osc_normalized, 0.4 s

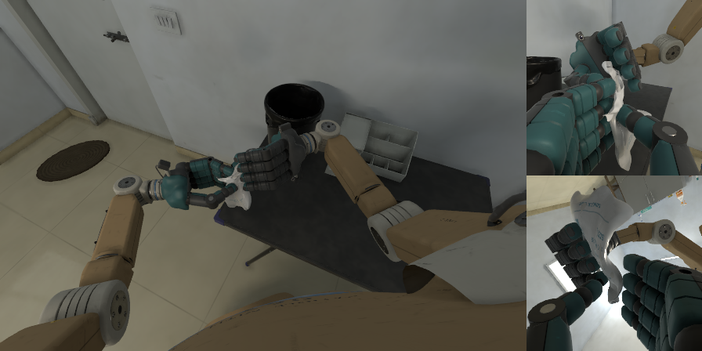R 461 -113 997, -12 99 0, -87 -10 48, 28, tips 0 -31 181, 43 23 183, 14 23 183, -14 23 183, -43 23 183. L 466 -61 940, -25 -97 0, -97 25 3, 0, tips 0 15 180, 43 -9 184, 14 -9 184, -14 -9 184, -43 -8 184. Camera 89 -27 1488, 55 -20 -81, -35 -94 0

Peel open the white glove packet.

[0.004, -0.018, -0.005, 0.000, 0.000, 0.000, 0.54, 0.000, -0.047, -0.002, 0.000, 0.049, 0.000, 0.000, 0.045, 0.000, 0.000, 0.049, 0.000, 0.000, 0.049, 0.000, 0.000, 0.000, 0.000, 0.000, 0.000, 0.000, 1.00, 0.000, 0.038, 0.019, 0.000, -0.013, 0.006, 0.000, -0.013, 0.006, 0.000, -0.013, 0.006, 0.000, -0.013, 0.006]
